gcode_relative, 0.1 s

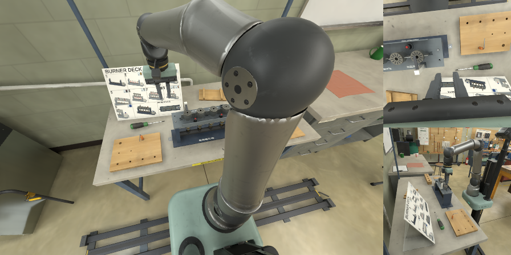R 452 155 286, 0 0 -100, 0 100 0, 23. Base. Camera 5 135 635, 59 -12 -80, -20 -98 0

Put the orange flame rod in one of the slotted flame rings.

G91 G1 X-1.9 Y21.4 Z-14.9
